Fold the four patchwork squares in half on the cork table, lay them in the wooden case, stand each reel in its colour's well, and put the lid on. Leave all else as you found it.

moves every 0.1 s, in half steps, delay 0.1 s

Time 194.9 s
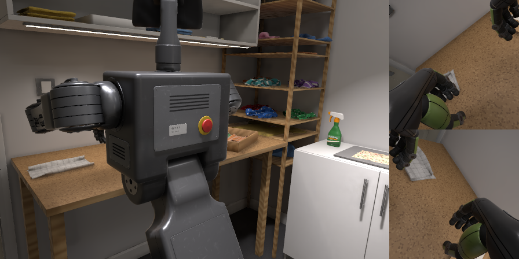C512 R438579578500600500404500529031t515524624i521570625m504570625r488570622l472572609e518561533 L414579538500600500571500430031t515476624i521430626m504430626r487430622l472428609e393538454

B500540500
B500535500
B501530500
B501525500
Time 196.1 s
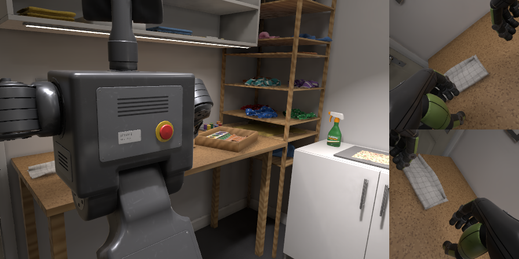C512 R417579560500600500404500529031t515524624i521570625m504570625r488570622l472572609e496561515 L393579520500600500571500430031t515476624i521430626m504430626r487430622l472428609e371538436

hold
R488502490500504500500 L483504494500504500500
R474510486500506500500 L463510491500508500500
R457516478500510500500 L444516488500510500500
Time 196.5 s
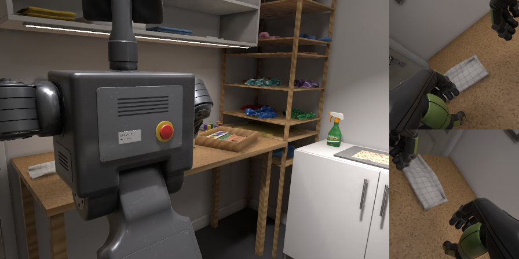C512 R416579560500600499405500530031t515524624i521570625m504570625r488570622l472572609e496561515 L391580520500600500570500429031t515476624i521430626m504430626r487430622l472428609e370538435

R448520474500512500500 L430520487500512500500
R444522472500514500500 L425522484501514498500
R444522472503514499500 L427522485503514499500
R446522473503514499500 L428520487502512501500
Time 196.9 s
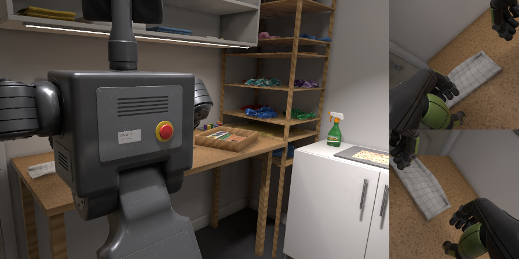C512 R405584555500600499408500539031t515524624i521570625m504570625r488570622l472572609e489563512 L377585518500600500563499423031t515476624i521430626m504430626r487430622l472428609e363540427

R446522473500514500500 L428522487500512500500e476502466
R446520473500512500500 L429522486500514500500e478502467
R448520474500512500500 L430520487502514501500e482502472
R459516479502510501500 L445516489502510501500
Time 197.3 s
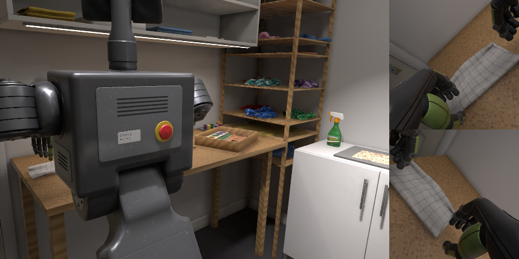C512 R393589550501600500412501548031t515524624i521570625m504570625r488570622l472572609e479565508 L361590515500600500555500417031t515476624i521430626m504430626r487430622l472428609e357541419

R472510485502508501500 L462510493500506500500
R488504493 L483502494500504500500
R499498497 L498498496
hold
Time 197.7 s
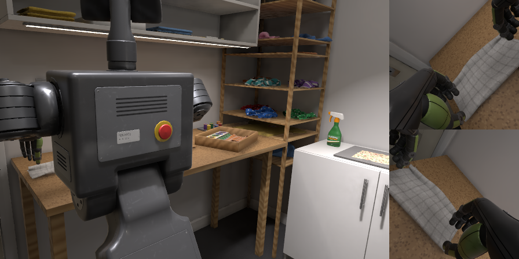C512 R386592547500600500415500553031t515524624i521570625m504570625r488570622l472572609e474565506 L351593514500600500550500413031t515476624i521430626m504430626r487430622l472428609e355542415

hold
hold
hold
hold
L503498499
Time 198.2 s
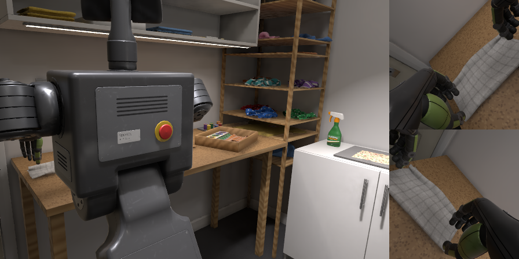C512 R386592547500600500415500553031t515524624i521570625m504570625r488570622l472572609e474565506 L352593514500600500550500413031t515476624i521430626m504430626r487430622l472428609e355542415

hold
hold
hold
R502508497 L501506498
R502518497 L501516498
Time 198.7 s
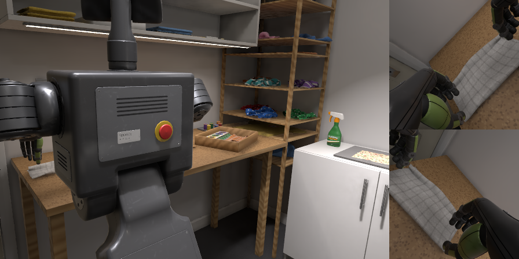C512 R386592547500600500415500553031t515524624i521570625m504570625r488570622l472572609e474565506 L352593514500600500550500413031t515476624i521430626m504430626r487430622l472428609e355542416

R504528498 L504528498
R504534498 L504534498
R502538497 L502536497
R501536498 L502536497
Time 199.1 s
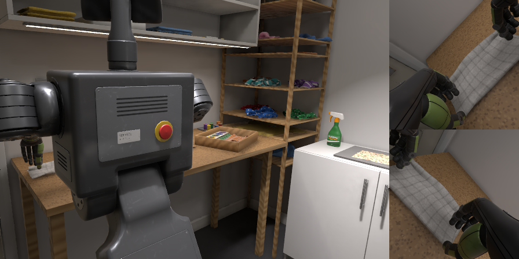C512 R386599547500600500415500553031t515524624i521570625m504570625r488570622l472572609e475567504 L352599514500600500550500413031t515476624i521430626m504430626r487430622l472428609e356545416

R501528498 L501528498
R502520497 L501518498
L502508497
R501500498
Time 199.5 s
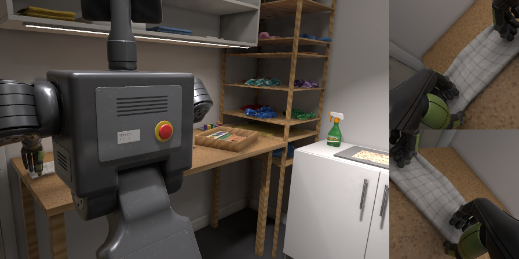C512 R386606547500600500415500553031t515524624i521570625m504570625r488570622l472572609e476570503 L352606514500600500550500413031t515476624i521430626m504430626r487430622l472428609e358548416

hold
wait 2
R503500499 L501500498
R503502499 L501502498
R503504499 L501504498
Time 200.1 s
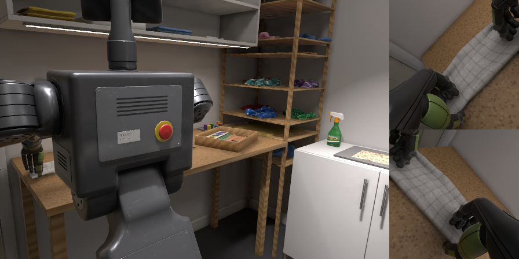C512 R386606547500600500415500553031t515524624i521570625m504570625r488570622l472572609e475570503 L352606514500600500550500413031t515476624i521430626m504430626r487430622l472428609e358548416

R501504498 L501506498
R502506497 L503506499
R502504497 L503504499
R502506497 L501504498
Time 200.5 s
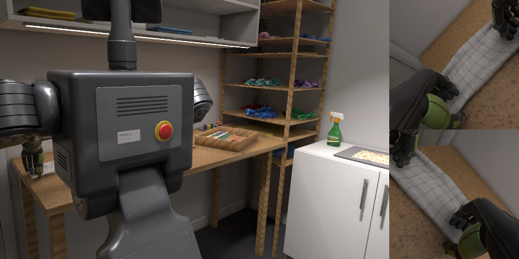C512 R386607547500600500415500553031t515524624i521570625m504570625r488570622l472572609e476570502 L352608514500600500550500413031t515476624i521430626m504430626r487430622l472428609e358549416

R502508497 L499506497
L501508498i500500499
hold
R501508498 L500508496i500499500
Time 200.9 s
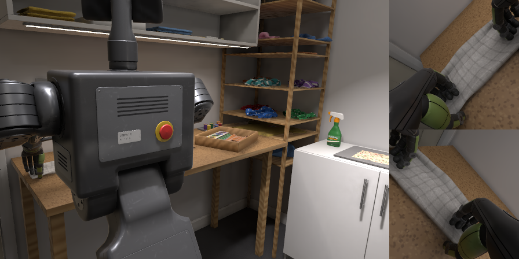C512 R386607547500600501415499553031t515524624i521570625m504570625r488570622l472572609e475570502 L352608514500600501550501413030t515476624i521431625m504431625r487430622l472428609e358549416

Lm500499500
Rm499500501
hold
Rt500500501i501501501
R504508498498500499500
R504508498m500501501 Li500499500
Rt501506500i500494500m501495500r500495500l500495500 Lt500496500i500504500m500504500r500505500l500505500
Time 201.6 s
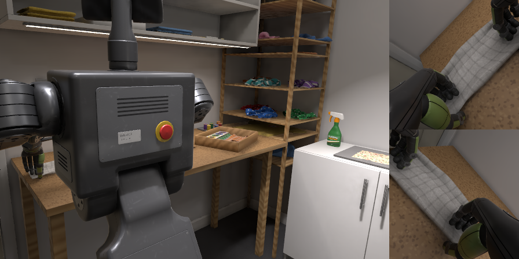C512 R386607547500600500415500553031t515524625i521570626m503570625r488570622l472572609e475570502 L352608514500600501550501413031t515476624i521430625m504430625r487430622l472428609e358549416

Rt500507500
Ri500493500m500494500r500495500l500495500 Lm500504500r500505500l500505500
Rt500508499i500493499m500494499r500495500l500495500 Lt500495500i500505500m500504500r500506500l500506500
R501508498t501509499i500493500m500495500r500495500l500495500 Lt500495500i500505500m500504500r500505500l500506500
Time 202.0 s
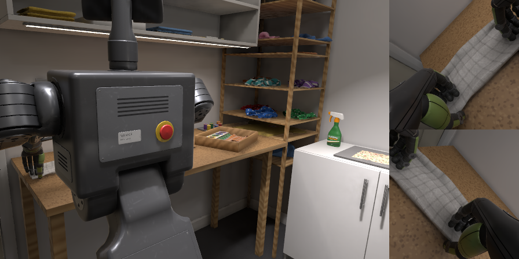C512 R386607547500600500415500553024t514526626i521564626m504564626r488565622l472567609e475570502 L352608514500600501550500413027t515475624i521433625m504434625r487435622l472433610e358549416

Rt501510499i500493500m500495500r500495500l500495500 Lt500494500i500506500m500504500r500506500l500506500
R500506500i500494500m500495500r500495500l500495500 Lt500493499i500506499m500505500r500506500l501506500
Rt500507499i500493499m500495500r500495500l500495500 Lt500492499i500507499m500504500r500506500l500506500
Rt500506500i500492499m500495500r500495500l501495500 Lt500491499i500506500m500505500r500506500l500506500
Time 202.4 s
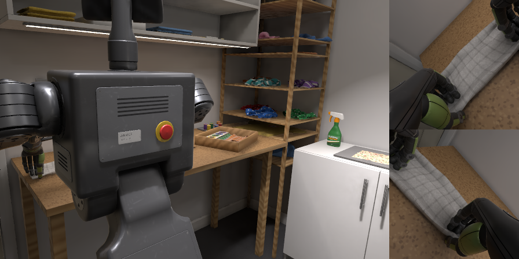C512 R386607547500600500415500553008t515534625i521558626m504558625r488559622l472561609e475570502 L352608514501600500550500413021t515475625i521438625m504440625r487442622l472441610e358549416

R504508498i500493499m500495500r500495500l501495500 L499506497m500505500r500506500l500506500
Rt500505500i500493499m500494500r500495500l500495500 Lt500491499i500504500m500505500r500506500l500506500
Rt500507499i500493498m500494499r500494500l500495500 Lt500493500i500506500m500505500r500506500l500506499
Rt500509499m500499499r500494500l500495500 Lt500494500i500506500m500505500
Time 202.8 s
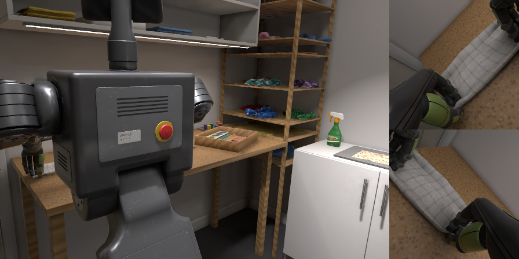C512 R385607547499600500415499553001t515537626i522552626m504554626r488553622l472554609e475570502 L352608514500600500550500413008t515468625i521444626m504445625r487450622l472448610e359549416

Rt500511497i499494498m500496498r500495500l500495500 Lt500494500i500506500m500505500
Rt502524491i498487495m501493497 L502508494t500493499i500508498m500505500
Rt504535482i497480491m501489495 Lt500493500i500504499m500505500
R506508499t504538479i496477489m501488494 Lt500492499
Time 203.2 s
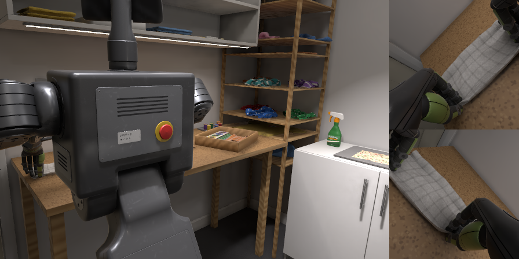C512 R386607547500600500415500553000t516539626i523552626m504553626r488547622l472549609e475570502 L352608514500600501550501413000t515463625i522448626m504450626r487453622l472451609e358549416

Rt505536481 Lt500490497i499507498m500503499
L502510494t502476490i498515494m501507496
Lt504464482i497522490m501511494
L502508494t505461480i496523489m501512494
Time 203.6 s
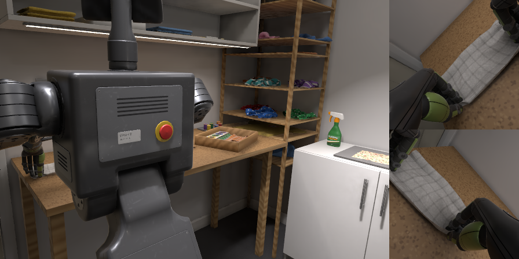C512 R386607546499600500415500553000t514542624i523552626m504551625r488547622l472549609e475570502 L352608514500600501550501413000t515462625i522449626m504451626r487453622l472451609e358549416

hold
R504508500 Li497522489
hold
hold
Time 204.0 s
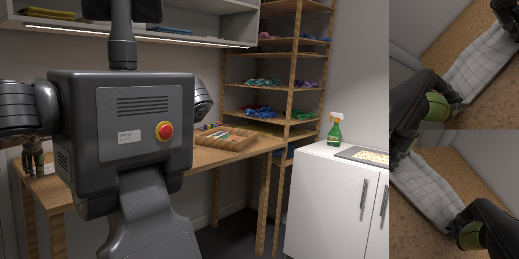C512 R386607547499600500415500553000t514542624i523552626m504551625r488547622l472549609e475570502 L352608514500600501550500413000t516461625i522449626m508452626r487453622l472451609e358549416

Lm497510494
hold
L500508496
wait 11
L500506496
R504498500 L498496496
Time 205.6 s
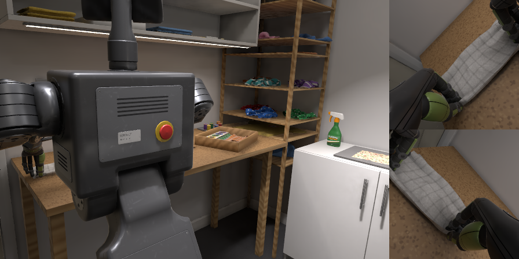C512 R386607547499600500415500553000t514543624i523552626m504551625r488547622l472549609e475570502 L352608514500600501550501413000t517460625i521449626m508452625r487453622l472451609e359549416

R503484502 L497482498497498501500
R500466504 L497464501
R500452504 L501448503
R501448503500498500500 L500442500
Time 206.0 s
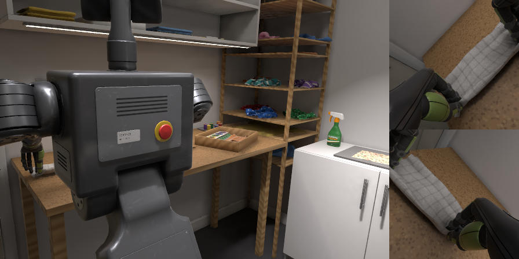C512 R385603548500600500415500553000t514543624i523552626m504551625r488547622l472549609e475569503 L351603515500600499551499414000t517460625i521449626m508452625r487453622l472451609e358548417

R501448503 L502444501500498500500
R501448503500498500500 L505444503
R500450504500496500500 L508446503498496499500
R501452506 L508446503
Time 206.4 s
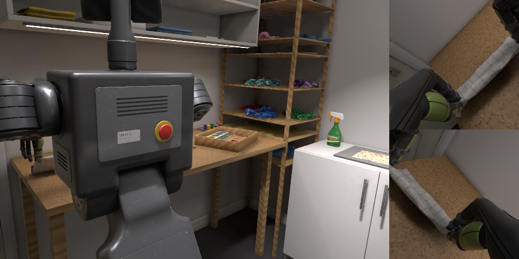C512 R385592549500600500414500551000t514543624i523552626m504551625r488547622l472549609e473564506 L352591515500600499552499415000t517459625i521449626m508452625r487453622l472451609e356543417

R504450505500496500500 L511446502499496502500e500472512
R507448504500496500500 L516448501501494503500e500470512
R508450505500496500500 L521450501502494501500
R515454507502494501500 L528454501502494501500
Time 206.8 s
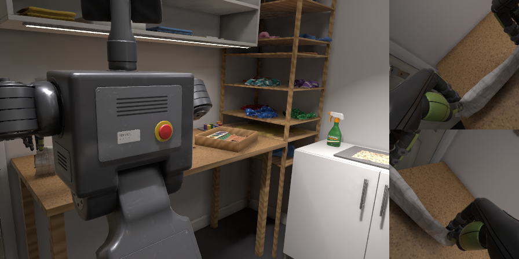C512 R386581550500600499413501549000t514543624i523552626m504551625r488547622l472549609e472559509 L354580516499600499555500417000t517459625i521449626m508452625r487453622l472451609e356537419

R521456508502492501500 L534458502502494501500
R530458509502492501500 L538464503501492503500
R531460510502492504500 L544464502501492503500
R534464510502492504500 L544466502501492503500
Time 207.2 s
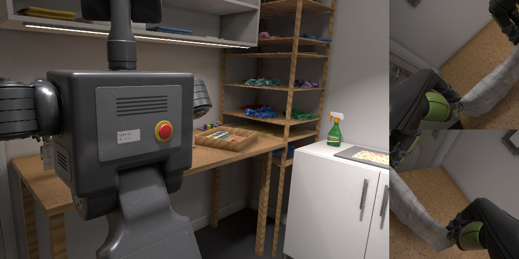C512 R391572553499600501410499544000t514543624i523552626m504551625r488547622l472549609e474556512 L362572517498600500560501420000t517459625i521449626m508452625r487453622l472451609e357533422

R534464510501492503500 L544466502503492502500
R534464510502492501500 L542466501503492502500
R532464509503490502500 L542468501501492503500
R534464510502490504500 L541466502501492503500
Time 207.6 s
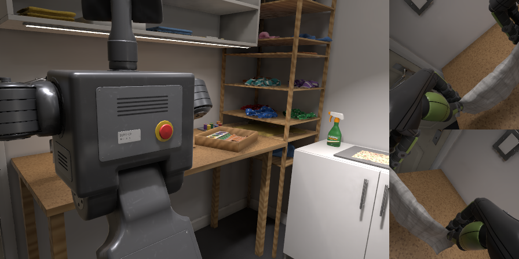C512 R398565555497600502407497538000t514543624i523552626m504551625r488547622l472549609e479554515 L371565518496600502565504424000t517459625i521449626m508453625r487453622l472451609e360530426

R532464509501492503500 L541468502502494501500
R525470506502494501500 L533474500502494501500
R517480503502496501500 L521482497
R507490500 L509490496502498501500
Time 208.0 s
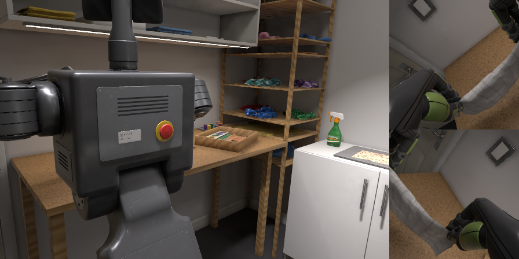C512 R404558558495600503406494532000t514543624i523552626m504551625r488547622l472549609e484552517 L379559519494600503568506427000t517459625i521449626m508453625r487453622l472451609e364527431

hold
L499498497
hold
hold
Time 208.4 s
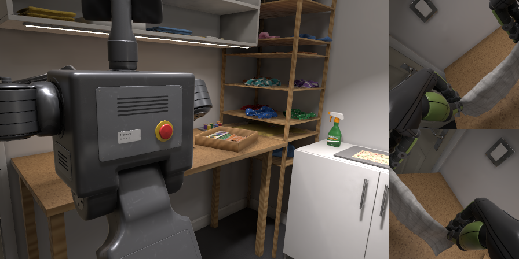C512 R405558558495600503405494532000t514543624i523552626m504551625r488547622l472549609e484552517 L380558519494600503569506428000t517459625i521449626m508453625r487453622l472451609e364527432

hold
hold
hold
hold
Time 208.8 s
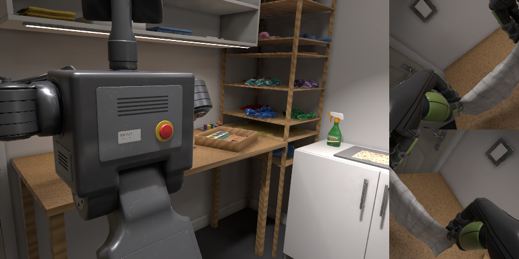C512 R405558558495600503405494532000t514543624i523552626m504551625r488547622l472549609e484552517 L380558519494600503569506428000t517459625i521449626m508453625r487453622l472451609e364527432

hold
hold
hold
hold
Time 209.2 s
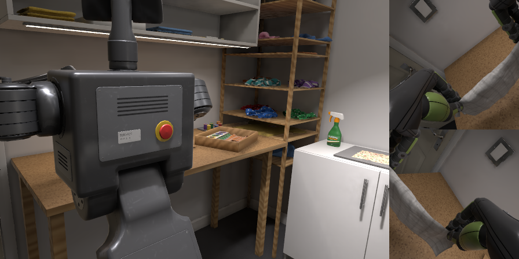C512 R405558558495600503405494532000t514543624i523552626m504551625r488547622l472549609e484552517 L380558519494600503569506428000t517459625i521449626m508453625r487453622l472451609e364527432

hold
hold
hold
hold
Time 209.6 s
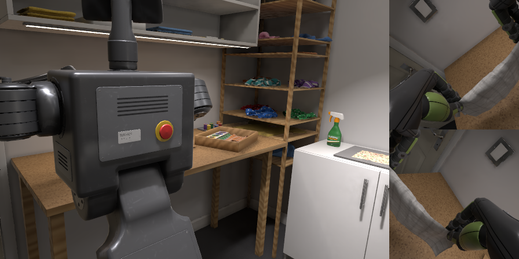C512 R405558558495600503405494532000t514543624i523552626m504551625r488547622l472549609e484552517 L380558519494600503569506428000t517459625i521449626m508453625r487453622l472451609e364527432

hold
hold
hold
hold
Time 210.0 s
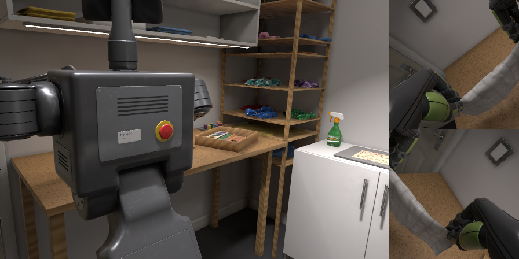C512 R405558558495600503405494532000t514543624i523552626m504551625r488547622l472549609e484552517 L380558519494600503569506428000t517459625i521449626m508453625r487453622l472451609e364527432

hold
hold
hold
hold
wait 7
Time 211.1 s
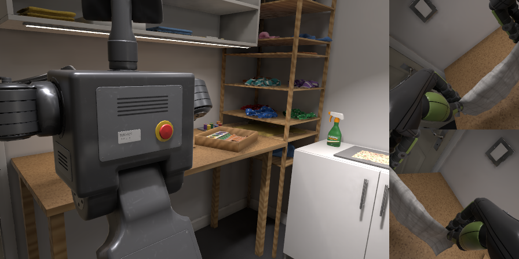C512 R405558558495600503405494532000t514543624i523552626m504551625r488547622l472549609e484552517 L380558519494600503569506428000t517459625i521449626m508453625r487453622l472451609e364527432

hold
hold
hold
hold
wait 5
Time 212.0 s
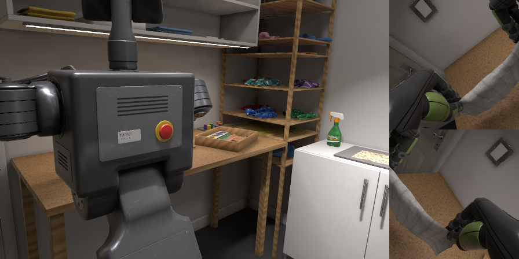C512 R405558558495600503405494532000t514543624i523552626m504551625r488547622l472549609e484552517 L380558519494600503569506428000t517459625i521449626m508453625r487453622l472451609e364527432

hold
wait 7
B500499500
B500496500
B500492500
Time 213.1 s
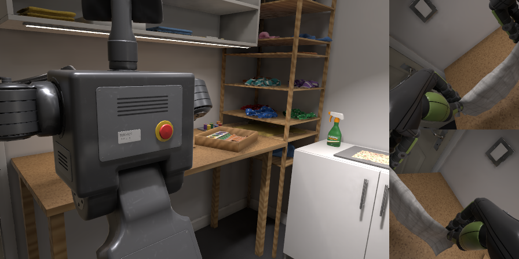C512 R405558558495600503405494532000t514543624i523552626m504551625r488547622l472549609e484552517 L380558519494600503569506428000t517459625i521449626m508453625r487453622l472451609e364527432

B500487500
B500482500
B500477500
B499473500
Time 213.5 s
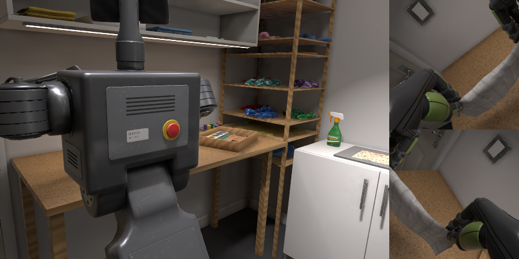C512 R409558562495600504405494532000t514543624i523552626m504551625r488547622l472549609e488552521 L384558523494600503569506428000t517459625i521449626m508453625r487453622l472451609e368527435

B499469500
B500465500
B500461500
B499458500
